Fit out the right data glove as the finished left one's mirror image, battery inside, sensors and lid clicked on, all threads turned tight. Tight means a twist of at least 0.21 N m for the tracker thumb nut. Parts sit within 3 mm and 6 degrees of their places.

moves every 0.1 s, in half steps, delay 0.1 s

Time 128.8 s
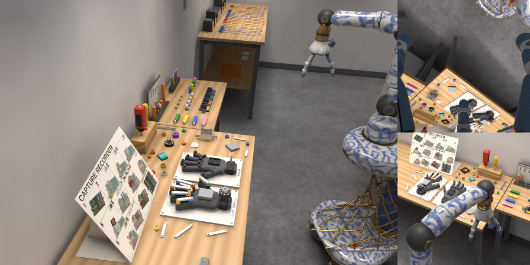C532 R644664658500600500509500400142t500418647i571541647m429541647e716605622

hold
R500496500
R500484500e500484500
R500466500e500466500
R500452500e500454500
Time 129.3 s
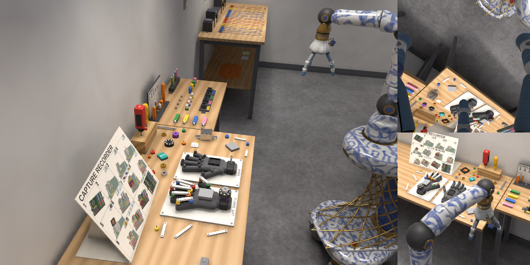C532 R644662658500600500509500400142t500418647i571541647m429541647e716604622

R500444500e500454500
R500446500e500456500
R500454500e500458500
R500460500e500458500
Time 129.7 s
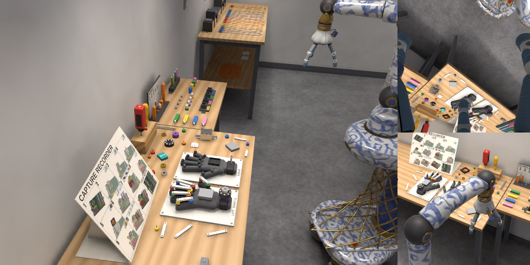C532 R644651658500600500509500400142t500418647i571541647m429541647e716594622

R500462500e500458500
R500460500e500458500
R500462500e500458500
R500472500e500458500
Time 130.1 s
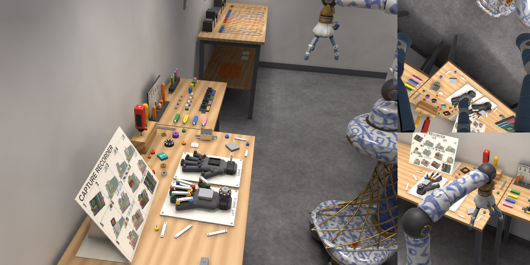C532 R644643658500600500509500400142t500418647i571541647m429541647e716586622

hold
R500496500
hold
hold
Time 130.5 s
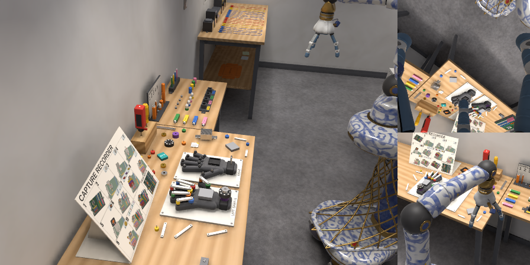C532 R644640658500600500509500400142t500418647i571541647m429541647e716580622

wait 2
B503501499
B508503497
R498500500 B513506495
B518508493
